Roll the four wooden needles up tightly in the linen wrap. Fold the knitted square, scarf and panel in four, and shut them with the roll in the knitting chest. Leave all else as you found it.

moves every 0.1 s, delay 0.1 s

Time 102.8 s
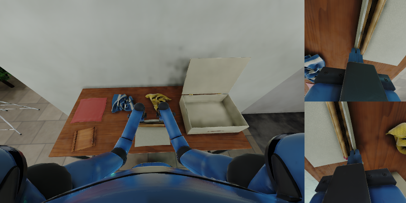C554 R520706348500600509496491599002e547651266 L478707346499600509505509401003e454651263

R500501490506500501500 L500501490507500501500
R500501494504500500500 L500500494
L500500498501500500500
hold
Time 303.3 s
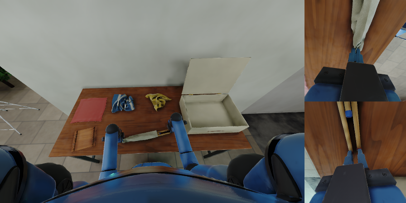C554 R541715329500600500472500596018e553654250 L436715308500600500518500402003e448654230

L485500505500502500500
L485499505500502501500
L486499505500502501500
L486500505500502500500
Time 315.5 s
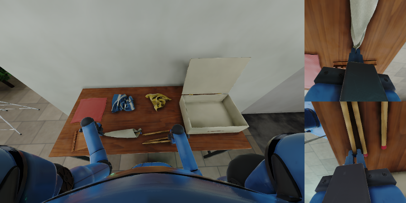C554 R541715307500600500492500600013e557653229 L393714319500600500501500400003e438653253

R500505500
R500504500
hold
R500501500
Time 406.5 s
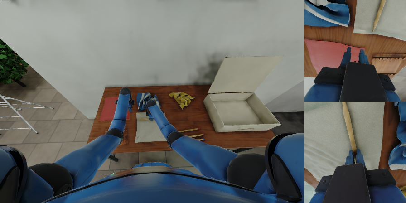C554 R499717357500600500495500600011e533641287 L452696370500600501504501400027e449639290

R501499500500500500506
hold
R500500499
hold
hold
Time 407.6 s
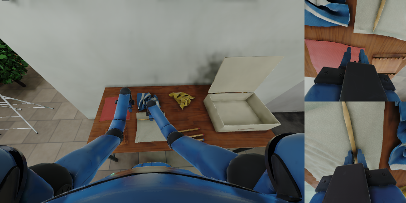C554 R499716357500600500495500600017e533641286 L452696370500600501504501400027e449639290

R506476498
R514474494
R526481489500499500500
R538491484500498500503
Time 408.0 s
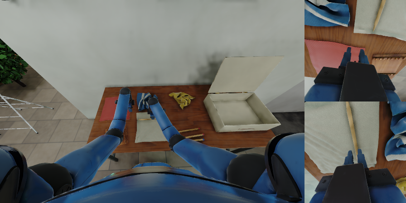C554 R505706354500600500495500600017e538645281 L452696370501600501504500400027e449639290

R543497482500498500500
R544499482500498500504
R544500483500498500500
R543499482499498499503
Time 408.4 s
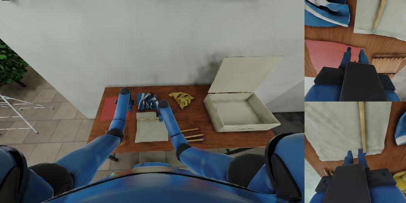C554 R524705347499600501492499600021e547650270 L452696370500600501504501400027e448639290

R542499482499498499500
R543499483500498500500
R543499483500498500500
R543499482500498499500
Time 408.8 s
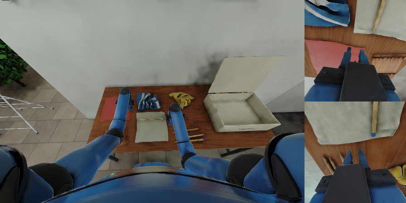C554 R543704339499600500488500599022e553653260 L452696370501600501504501400027e449639290

R543499482500498499500
R543499483500498499503
R543500483500498499500
R541503484500498500500
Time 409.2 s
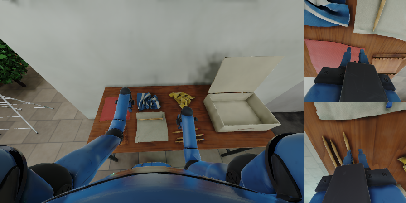C554 R562704332500600501485499599025e555654252 L452696370500600501504501400027e449639290

R534513489
R526521495500499499500
R518522498
R511518500 L500500500
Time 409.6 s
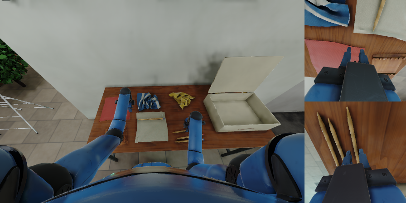C554 R574711328499600501484499599025e556654251 L452696370500600501504501400027e448639290

R504514500
R501511500
R500508500
R500505500
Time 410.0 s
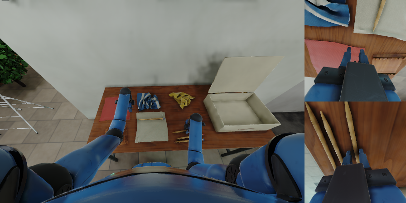C554 R576717329500600500484500599025e556654251 L452696370500600501504501400027e449639290

hold
hold
R500500500500500500483
hold
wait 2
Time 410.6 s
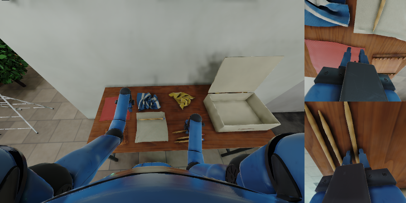C554 R576717329500600501484499599025e556654251 L452696370500600501504501400027e449639290

hold
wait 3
R500499499500500500497
R500499499500500500497
R500500500500500500497
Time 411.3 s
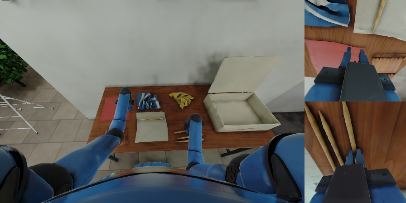C554 R576717328500600501484499599011e556654251 L452696370500600501504501400027e449639290

R500500500500500500497
R500500500500500500497
R500500500500500500497
R500500500500500500497
R499499500500500500497
R499499500500500500497
R500499500500500500497
R500493499500500500497
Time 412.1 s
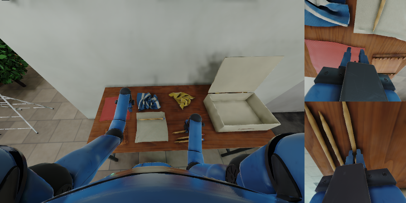C554 R575717329500600501484500599011e556654251 L452696370500600501504501400027e449639290

R499484500500500500497
R495477501500500500504
R488474502
R475481505500501500500
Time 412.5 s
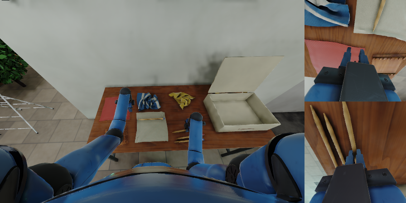C554 R574710329500600501484499599011e556654251 L452696370500600501504501400027e449639290

R464491508500502500500
R458497509499502501500
R457499509500502501500
R457500509500502501500
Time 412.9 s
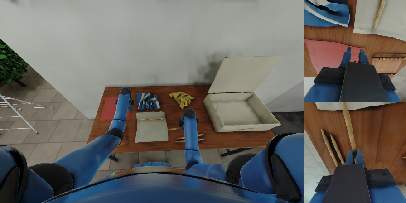C554 R558706332500600500486500599011e554654253 L452696370500600501504501400027e449639290

R457500509500502501500
R457499509500502500500
R457499509500502500500
R457499509500503501500
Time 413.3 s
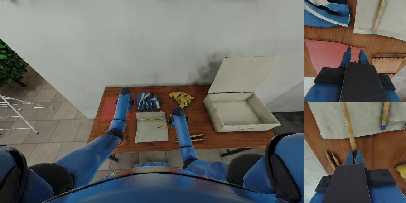C554 R539706336501600500489500599011e551653258 L452696370500600501504501400027e449639290

R457499509
R457499509500502501500
R458500508500502500500
R458500508500502500500
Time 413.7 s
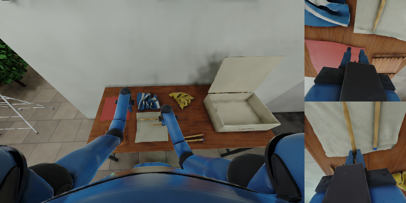C554 R522706339500600500493500600011e548652264 L452696370500600501504501400027e449639290

R459502508500502501500
R465509506
R473516504
R483518502
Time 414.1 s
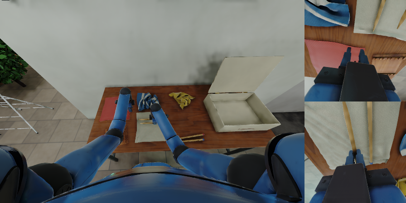C554 R503709343500600500495500600011e539648272 L452696370500600501504501400027e449639290

R491516500
R496512500501501500500
R499509500
R501506499500500500500
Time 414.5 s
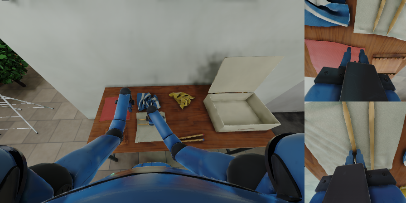C554 R499715343500600500496500600011e538648273 L452696370500600501504501400027e449639290

R501503500
R500501500
R500500500500500500510
R500500499500500500506
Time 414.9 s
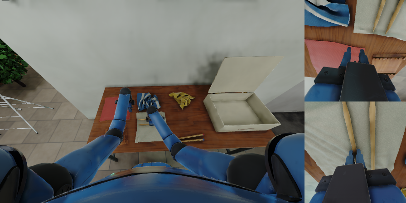C554 R500717343500600500496500600011e538648274 L452696370500600501504501400027e449639290

hold
hold
hold
hold
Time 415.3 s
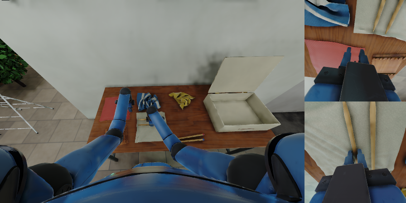C554 R500717343500600500496500600017e538648273 L452696370500600501504501400027e449639290

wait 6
R500492500
R501484500
R505477498
R511474495500499500500
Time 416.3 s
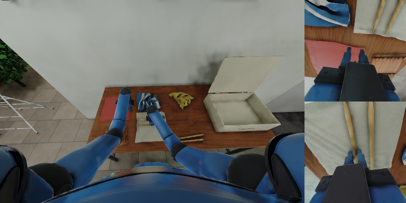C554 R500712343500600500496500600017e538648273 L452696370500600501504501400027e449639289

R524481491
R536491487500498500500
R541497484
R541499484500498500503
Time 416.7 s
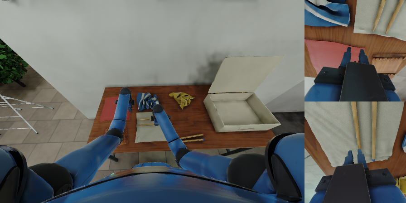C554 R514705338500600501494499600017e546652264 L452696370500600501504500400027e449639290

R541499484
R541499485500498499500
R541499485500498499500
R541499484499498500500
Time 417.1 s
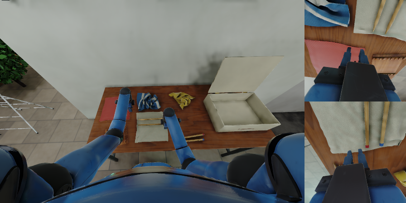C554 R532705331500600501491499600020e552654253 L452696370500600501504501400027e449639290

R541499484499498500500
R541499485500498499500
R541499485500498499500
R541499484500498499500
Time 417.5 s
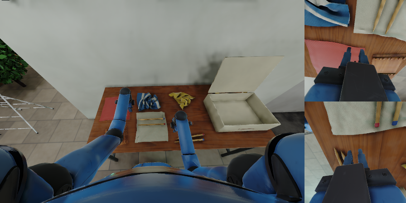C554 R551704324499600500487500599020e554654245 L452696370500600501504501400027e449639290

R541499485500498499500
R541500485500498499503
R541501485
R539504486500499499500
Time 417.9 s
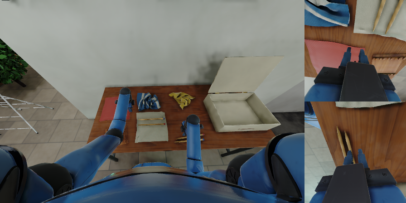C554 R569704317499600500485500599020e553654239 L452696370500600501504501400027e449639290

R533513491
R525521496500499500503
R516521499
R510517500
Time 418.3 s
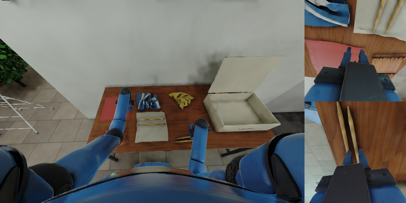C554 R580711315499600500484500599023e553654240 L452696370500600501504501400027e449639290

R505514500
R501511500500500499500
R500508500
R500505500
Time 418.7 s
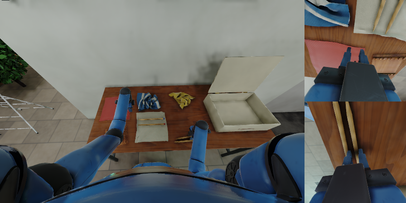C554 R581716315500600500484500599022e553654240 L452696370500600501504501400027e449639290

R500505499
R500502500
hold
R499499500500500500485
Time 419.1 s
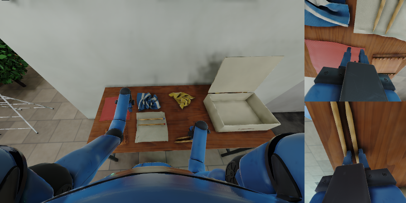C554 R581718315500600500484500599023e553654240 L452696370500600501504501400027e448639290

hold
R500499500
hold
hold
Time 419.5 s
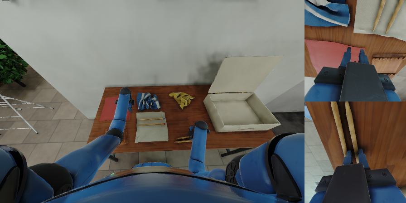C554 R581717315500600500484500599012e553654240 L452696370500600501504501400027e449639290

hold
hold
R500500500500500500497
R500500500500500500497
R500500500500500500497
R500500500500500500504
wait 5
R500492499
R499484500
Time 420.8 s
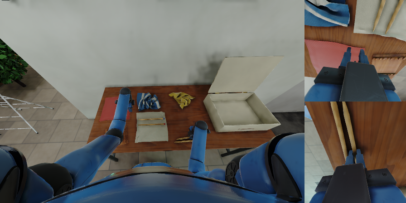C554 R581717315500600500484500599011e553654240 L452696370500600501504501400027e449639290

R495477502
R488474505
R476481511500501500500
R465491516500502500500
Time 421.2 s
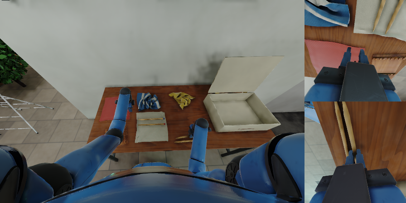C554 R577707317500600500484500599011e553654241 L452696370500600501504501400027e449639290

R460497518500502501500
R459500519500502501500
R459500519500502501500
R459500518500502501500
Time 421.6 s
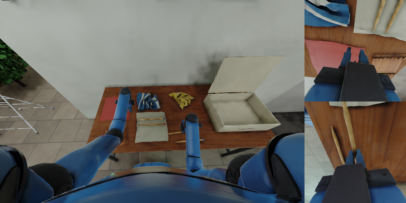C554 R560706325501600500487500599011e554654246 L452696370500600501504501400027e449639290

R459500518
R458500518500502501500
R458499519
R459499519500502500500
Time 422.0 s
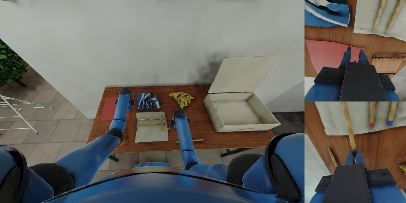C554 R542706333500600500490500599011e552654255 L452696370500600501504501400027e449639290

R459500519500502500500
R460500518500502501500
R460499518501502501500
R459499518501502501500
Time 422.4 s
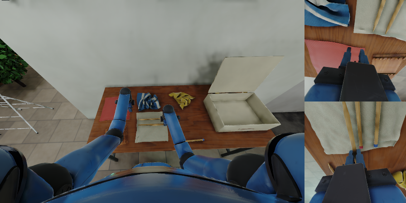C554 R526706340500600500492500600011e548652263 L452696370500600501504501400027e449639290

R459499518500502500500
R461501518
R466509513500501501500
R473517508
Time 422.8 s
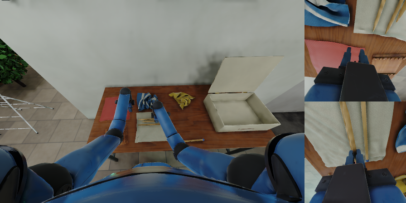C554 R506707348501600500495500600011e539647277 L452696370500600501504501400027e449639290

R483519504
R491516501
R497512499
R499508499
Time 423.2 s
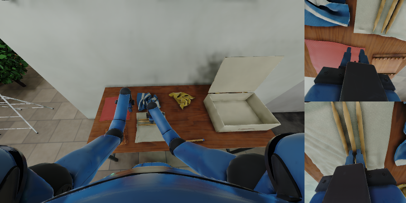C554 R499714350500600500495500600011e536645279 L452696370500600501504501400027e449639290

R500505500
R500504500
hold
R500500500500500500510
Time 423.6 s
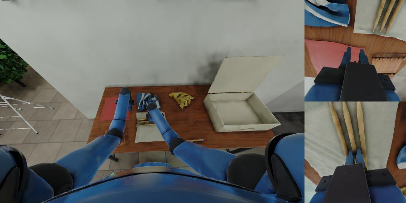C554 R499717350500600500495500600011e536645279 L452696370500600501504501400027e449639290

R500499500500500500505
hold
hold
hold
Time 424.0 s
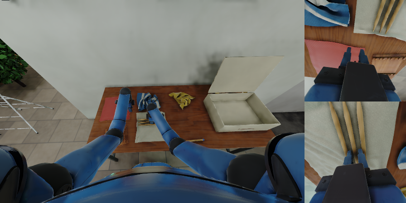C554 R499717350500600500495500600021e536645280 L452696370500600501504501400027e449639290

hold
hold
hold
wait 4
R500496500
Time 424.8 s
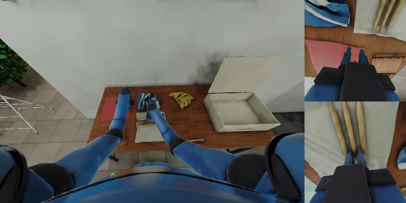C554 R499717350500600500495500600016e536645280 L452696370500600501504501400027e449639290

R500491500
R501488499
R501488499500500500540
R500490500500500499540
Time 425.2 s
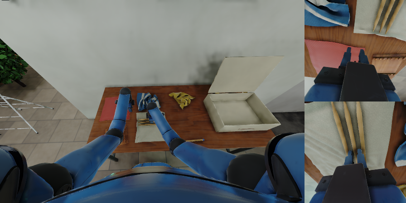C554 R499712350500600500495500600016e536645279 L452696370500600501504501400027e449639290

R500492500500500499540
R500496500500500500540
R500499500500500500540
R500501500500500500540
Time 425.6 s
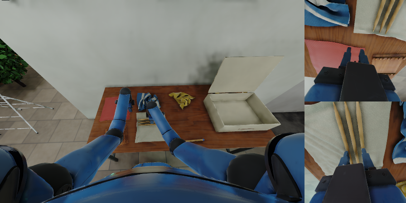C554 R499710350500600500495500600054e536645279 L452696370500600501504501400027e449639290

R500502500
R500504500
R500506500
R500508499
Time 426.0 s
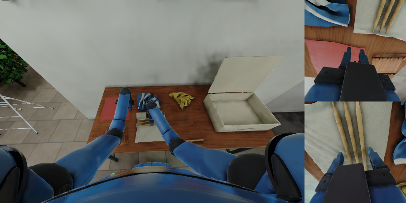C554 R499712350500600500495500600080e536645279 L452696370500600501504501400027e449639290

R500510499
R500510500
R500507500
R500503500
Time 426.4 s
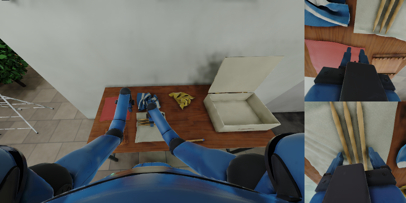C554 R499716350500600500495500600080e536645279 L452696370500600501504501400027e449639290

hold
hold
R500500500500500500494
hold
R500500500
